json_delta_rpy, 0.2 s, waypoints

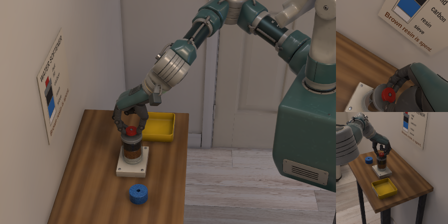R 516 100 126, 0 -1 -100, 96 29 0, 23, tips 15 28 124, 24 67 126, 6 66 125, -10 41 57, -22 41 52. Base. Camera -75 1007 985, 38 -71 -60, -88 -47 0

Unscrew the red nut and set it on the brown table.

{"arm": {"position": {"x": -2.3, "y": 0.6, "z": -0.5}, "rotation": {"roll": 0.4, "pitch": 0.6, "yaw": 25.0}, "grip": 0.08, "thumb": {"thumb_x": 0.0, "thumb_y": 9.0, "thumb_z": -2.0}, "index": {"index_x": -1.0, "index_y": -8.0, "index_z": -2.0}, "middle": {"middle_x": 0.0, "middle_y": -5.8, "middle_z": -1.6}, "ring": {"ring_x": -1.0, "ring_y": 0.9, "ring_z": -0.6}, "little": {"little_x": 0.2, "little_y": 0.2, "little_z": -0.7}}, "base": {"forward": -0.2, "left": 0.0, "turn_left": 0.0}}
